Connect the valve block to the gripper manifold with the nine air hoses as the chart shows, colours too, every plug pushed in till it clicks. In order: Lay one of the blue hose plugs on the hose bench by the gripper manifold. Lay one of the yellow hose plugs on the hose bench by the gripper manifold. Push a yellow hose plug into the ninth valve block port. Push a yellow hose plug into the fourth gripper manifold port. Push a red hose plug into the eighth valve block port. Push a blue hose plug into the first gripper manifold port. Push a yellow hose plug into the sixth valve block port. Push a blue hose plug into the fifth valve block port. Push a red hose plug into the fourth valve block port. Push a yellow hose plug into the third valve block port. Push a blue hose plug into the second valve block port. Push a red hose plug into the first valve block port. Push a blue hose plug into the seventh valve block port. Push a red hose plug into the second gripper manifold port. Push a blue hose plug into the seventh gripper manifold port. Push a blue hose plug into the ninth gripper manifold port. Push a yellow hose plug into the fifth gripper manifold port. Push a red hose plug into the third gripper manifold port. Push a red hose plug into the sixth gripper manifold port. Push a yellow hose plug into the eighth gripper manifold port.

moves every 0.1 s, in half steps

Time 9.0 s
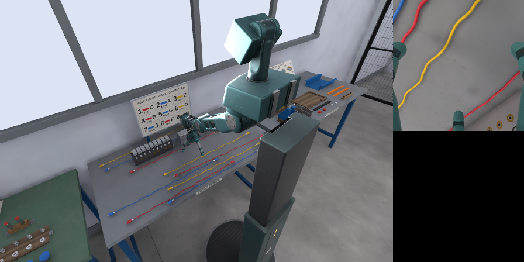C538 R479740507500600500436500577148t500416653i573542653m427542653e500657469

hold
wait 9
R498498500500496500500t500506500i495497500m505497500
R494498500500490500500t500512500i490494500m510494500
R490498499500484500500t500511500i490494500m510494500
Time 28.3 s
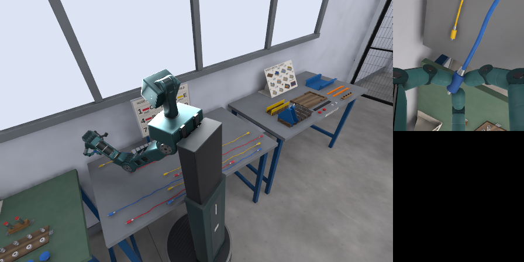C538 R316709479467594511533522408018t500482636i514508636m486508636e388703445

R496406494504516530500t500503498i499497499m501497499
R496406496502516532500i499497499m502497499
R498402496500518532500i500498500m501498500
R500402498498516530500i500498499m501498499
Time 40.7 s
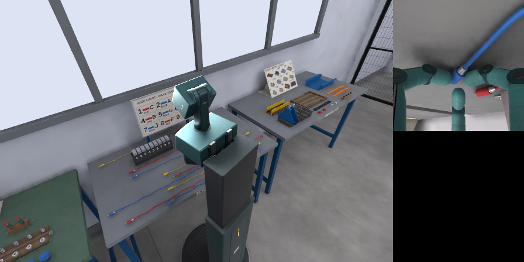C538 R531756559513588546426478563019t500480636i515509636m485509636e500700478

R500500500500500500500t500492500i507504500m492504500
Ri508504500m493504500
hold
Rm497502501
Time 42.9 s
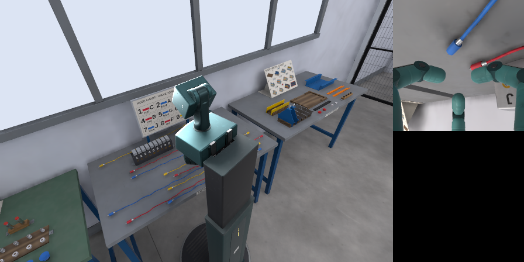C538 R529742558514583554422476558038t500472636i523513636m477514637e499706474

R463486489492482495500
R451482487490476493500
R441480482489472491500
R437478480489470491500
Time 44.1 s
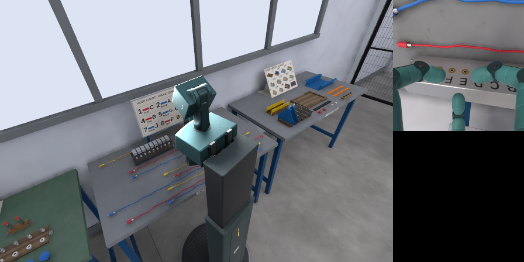C538 R489728546500594535400502496038t500472636i523513636m477514637e480711470

R435476481490466493500
R435476481490466493500
R437476482490466493500
R437478480490466493500
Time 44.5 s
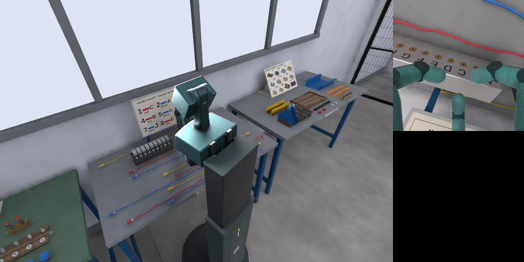C538 R475723541497596528405506470038t500472636i523513636m477514637e474710470

R435478479490466493500
R435478481490464493500
R435478481490464493500
R435478481490466493500
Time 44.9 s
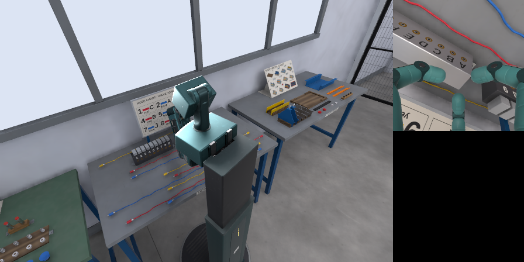C538 R460719537496598520417508445038t500472636i523513636m477514637e466708469

R437478482490466493500
R443480482492470495500
R451482485492474497500
R461486489494478498500
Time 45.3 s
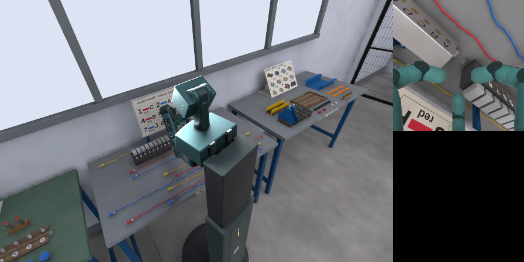C538 R449715533497599513431507428038t500472636i523513636m477514637e460704470

R472490492496484498500
R484494495498492498500
hold
hold
hold
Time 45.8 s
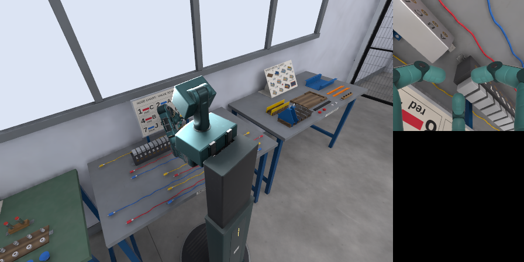C538 R446713532497599512435507424038t500472636i523513636m477514637e458703469

B500500502
B500500508
B500500516
B500500525
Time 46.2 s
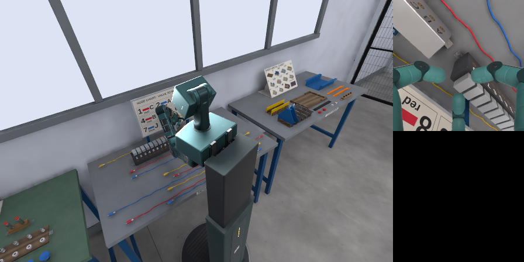C538 R441714530497599511437507422038t500472636i523513636m477514637e456703468

R498500498 B500500534
R496500498500498500500 B500500542
B500500549
B500500556
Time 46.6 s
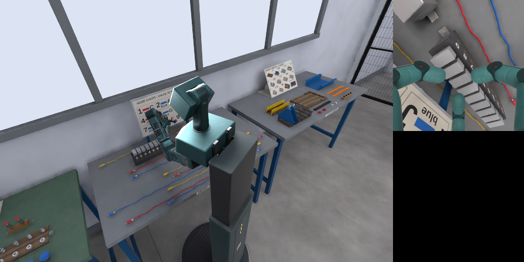C538 R423714521495599511449507414038t500472636i523513636m477514637e447703462

B500500562
B500500567
B500500571
B500500575
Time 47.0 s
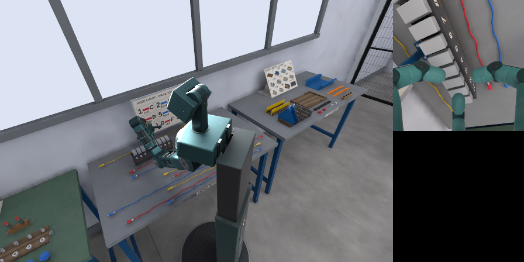C538 R398714501493599510468507405038t500472636i523513636m477514637e434703449

B500500578
R498500498 B500500581
B500500581
B500500583
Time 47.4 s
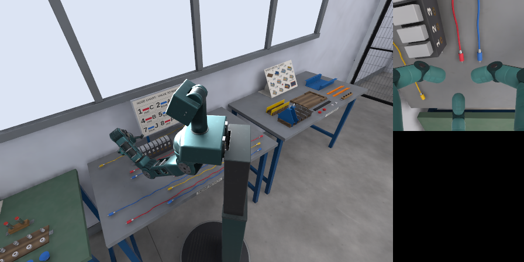C538 R375714472491599508492507401038t500472636i523513636m477514637e423703431

B500500581
B500500580
B500500577
B500500574
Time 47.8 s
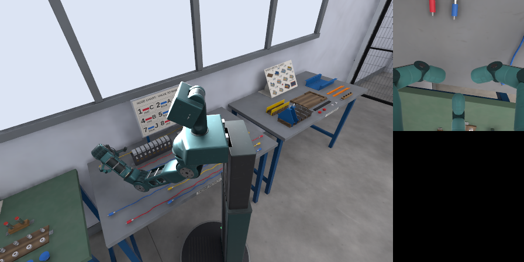C538 R360714439489599505516507402038t500472636i523513636m477514637e416703410

B500500569
R502500502 B500500565
B500500559
B500500552
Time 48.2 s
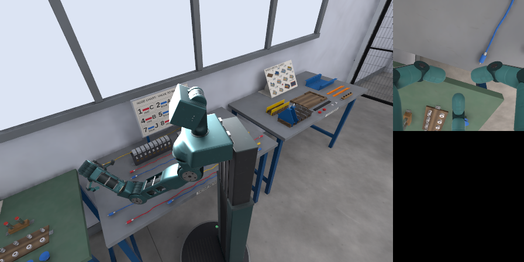C538 R354714411488599503534507406038t500472636i523513636m477514637e414703393

B500500545
R500500502 B500500537
B500500529
B500500520
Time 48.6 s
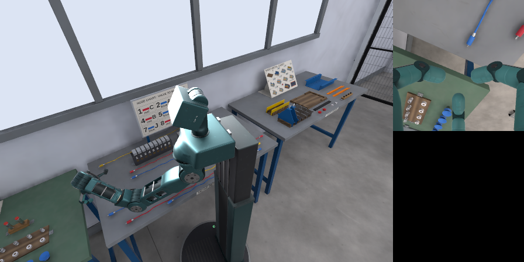C538 R352714396488599502544507411038t500472636i523513636m477514637e415703382

B500500512
R500500504 B500500503
B503500493
B509500481
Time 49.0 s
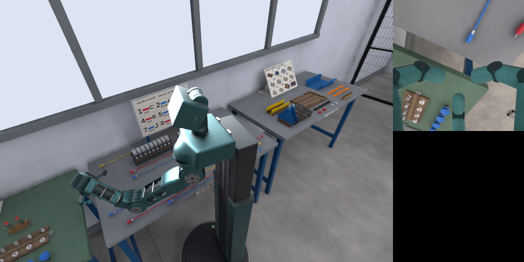C538 R352713396488599502544507411038t500472636i523513636m477514637e414703381

R498500500 B515500469
R496502500 B520499458
R496502502500502500500 B524499448
B528499441
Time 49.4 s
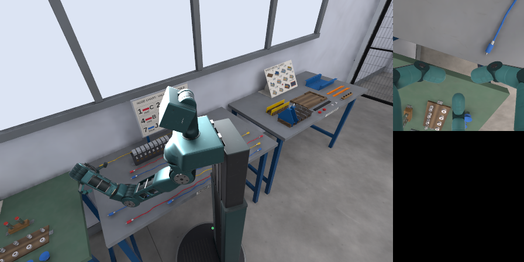C538 R345714413488599504531507405038t500472636i523513636m477514637e406703389

B532498434
R500500502 B535498427
B536498425
B537497422
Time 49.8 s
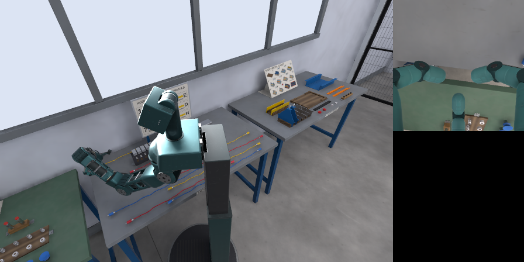C538 R338714444489599506509507401038t500472636i523513636m477514637e393703406

B537497421
R502500502 B537497424
B536498427
B534498432
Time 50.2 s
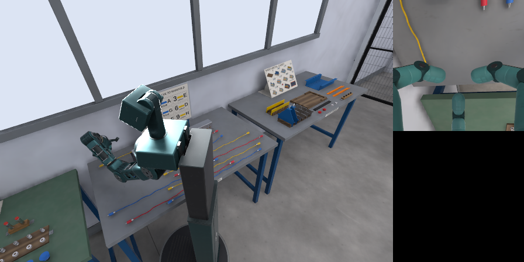C538 R339714476491599508486507401038t500472636i523513636m477514637e384703427

B530498437
B526498444
B522499454
R502498498 B518499465
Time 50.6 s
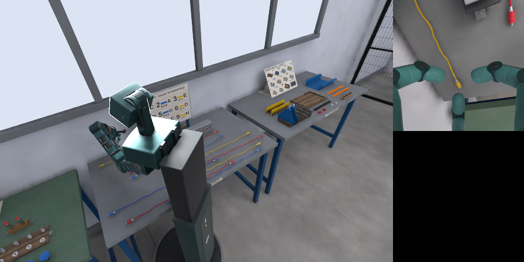C538 R344714498492599509471507405038t500472636i523513636m477514637e380703444

R500498496 B512499475
R498498496 B507499486
R500498496
hold
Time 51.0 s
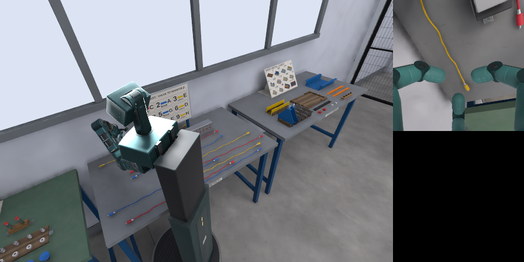C538 R345714503493599510467507406038t500472636i523513636m477514637e379703449

hold
hold
hold
R488506497500494500500 B500500500
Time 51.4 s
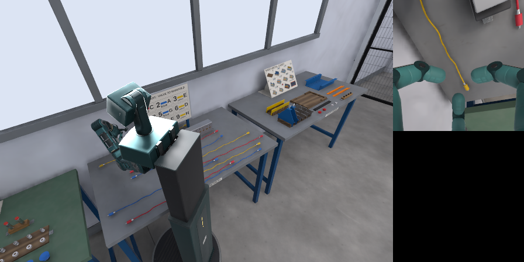C538 R345714503493599510468507406038t500472636i523513636m477514637e379703449

R478512494498486498500
R469518490498480496500
R459522489498476496500
R451528487498470496500
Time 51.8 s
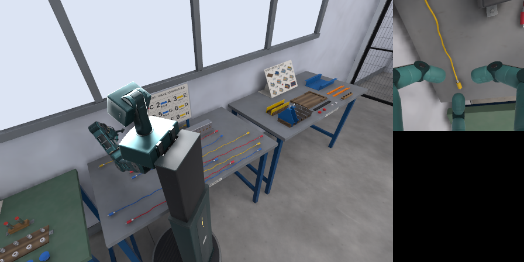C538 R337718500494600507484506402038t500472636i523513636m477514637e378703447

R445530486498466498500
R443532484498466498500
R443530484498466496500
R441530484498466496500
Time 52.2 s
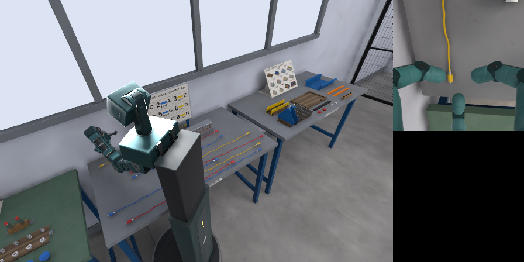C538 R325725497497600504510504401038t500472636i523513636m477514637e375702444

R441532486498464498500
R443532486498464498500
R443532484496466498500
R445540484496466498500
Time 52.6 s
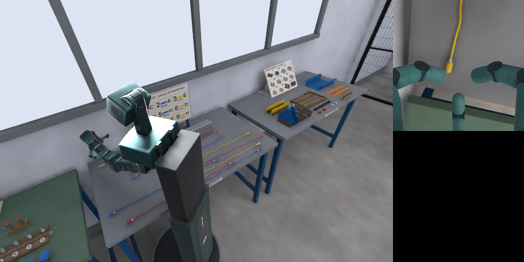C538 R312732494499600501536501407038t500472636i523513636m477514637e371699443

R449550486498468498500
R463558491500478500500
R478560496500488500500
R492552499
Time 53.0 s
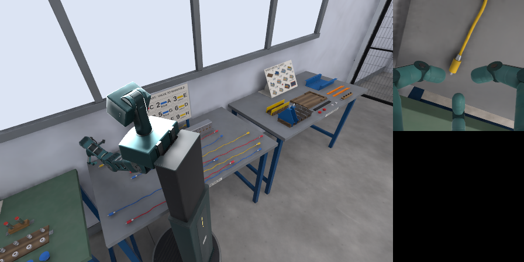C538 R305745492501600500549499413038t500472636i523513636m477514637e369697442

R496536500500498502500
R500518500
hold
R500500500
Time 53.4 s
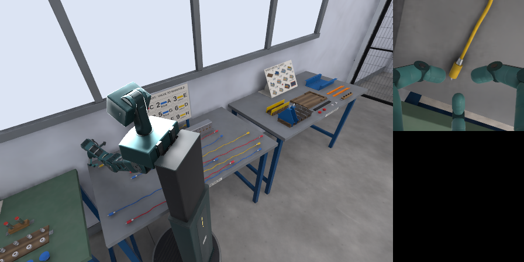C538 R305749492500600500550500413038t500472636i523513636m477514637e369698442

hold
hold
R498504500500496500500
R498510498500492500500
R498516498500492500500
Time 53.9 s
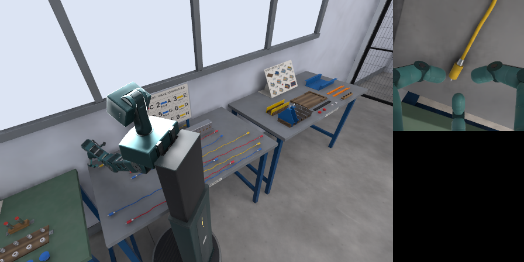C538 R304750491500600500553500415038t500472636i523513636m477514637e369698441

R498518498500492500500
R498522498500492500500
R498524498500492500500
R500524498500494500500
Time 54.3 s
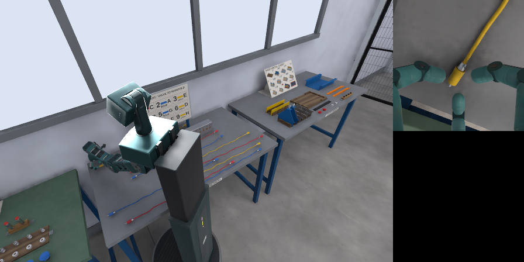C538 R304755491500600500558500418038t500472636i523513636m477514637e370699441

R500522500500496500500
R500518500
R498512500
hold
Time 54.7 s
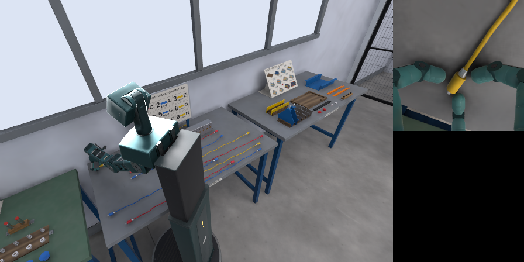C538 R304758491500600500559499419038t500472636i523513636m477514637e370699441

R500502500
hold
Rt500506500i496498500m504497500
R500500500
Rt500506500i496498500m504497500
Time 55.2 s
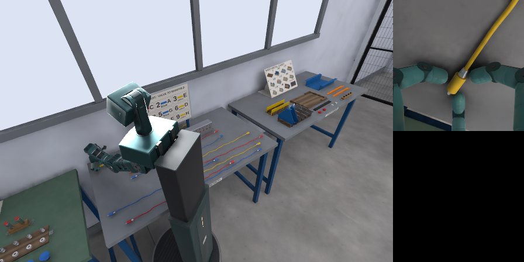C538 R304758491500600500559500419031t500477636i521512636m479512636e370699441

Ri496498500m504497500
Rt500502500i496498500m504498500
Rt500503500i496498500m504498500
Rt500503500i496498500m504498500
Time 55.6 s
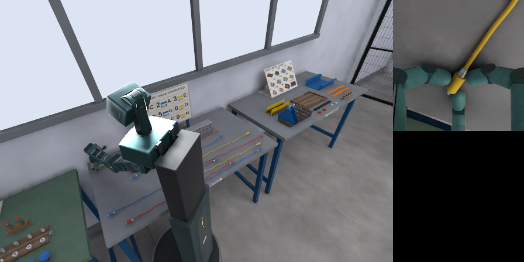C538 R304758491500600500559500419022t500480636i517510636m484509636e370699441

Rt500504500i496498500m504497500
Rt500500499i498499499m502499499
Rt500502498i496498497m504498497
Rm504498496
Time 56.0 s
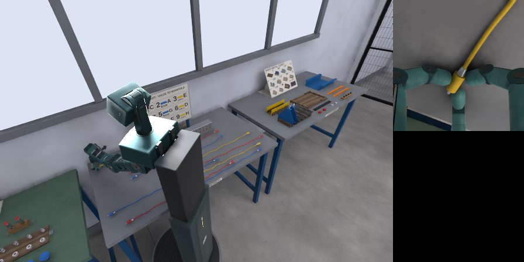C538 R304758491500600500559500419019t500481636i515509636m485508637e370699441

Rt500504498i497498498m504498497
Rt500503499i499499500m502498499
hold
R500496500
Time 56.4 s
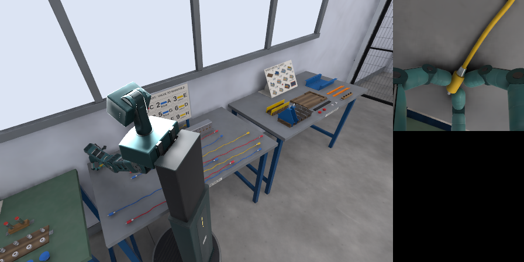C538 R304758491500600500559500419018t500481636i514508635m486508636e370699441

R500488500m502498499
R500480500
R500476500
R500470500
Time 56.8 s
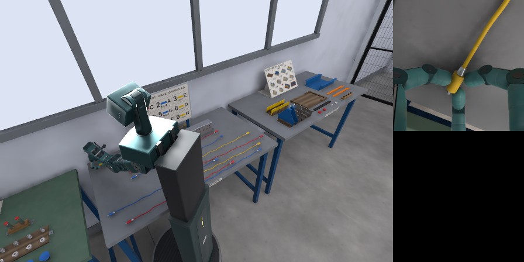C538 R304755491500600500559500419018t500481637i514508636m486508636e370699441

R500460500
R500466500500498500500
R500482500
R500496500500500500500t500503498i499499500m502497499
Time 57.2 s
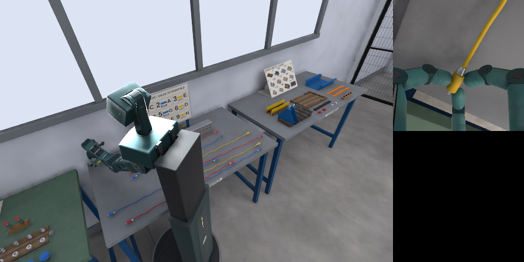C538 R304748491500600500559500420018t500481637i514508636m486508636e370698442

Ri500499500m502497499
Ri500499500m502497499
R500490500t500504498i499498499m501497499
R500470500502502502500i499498499m501497499
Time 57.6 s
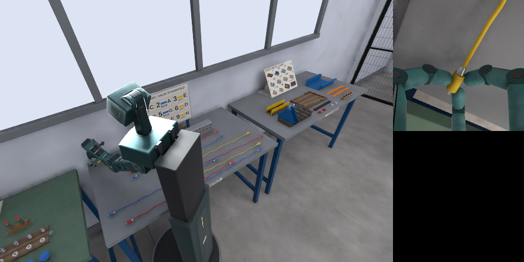C538 R304748491500600500559500419018t500481637i514508636m486508636e370698442

R500448498504506506500i500498500m501497499
R500430496507510511500i500498500m501497499
R500414498511516517500i500498500m501497499
R500404496513520521500i499498498m502497498
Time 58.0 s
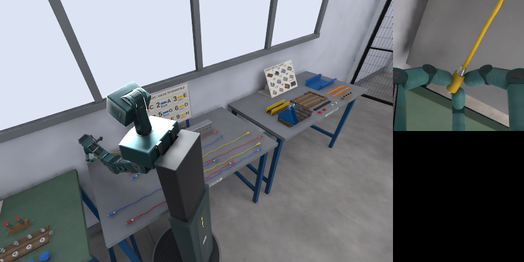C538 R304736491494600504554507416018t500481637i514508637m486508636e370700440

R500402496512522525500t500504497i499498498m502497498
R500404496510524525500i498497498m503496498
R500410496510524527500i499498499m502496498
R498412496510522527500i499498499m502496498
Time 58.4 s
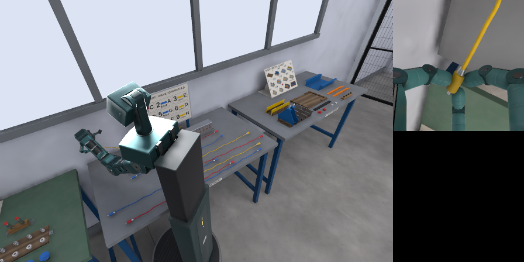C538 R303712490474595518533526409017t500481636i514508636m486508636e370701438

R498414496508522527500i499498499m502496498
R500412498508522529500t500503498i500498499m502497498
R502412498506522528500i500498500m501497499
R502410498506520530500i500498500m501498499
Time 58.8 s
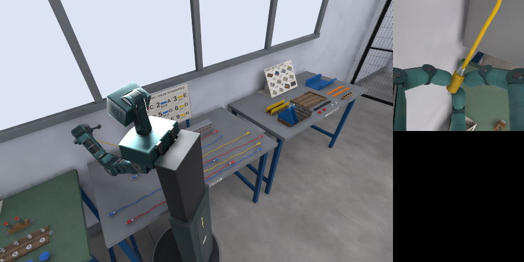C538 R303693490458586529511536407017t500481636i514508636m486508636e367699437

R504408498504520530500i500498500m501497499
R504408500502520530500i500498499m501497499
R506404500502520530500i500498499m501497499
R508404501502520530500i500498499m501497499
